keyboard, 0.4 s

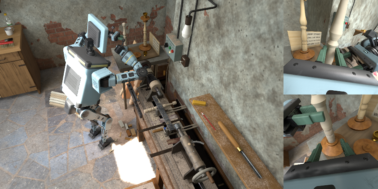R -183 1290 1882, 14 50 86, 99 0 -16, 60. L -178 1222 1941, 93 3 -37, -37 1 -93, 27. Base. Camera 2450, 0 72 69, 100 1 0

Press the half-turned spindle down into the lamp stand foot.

R> d4 s4 e1 z40 L> f2 x27
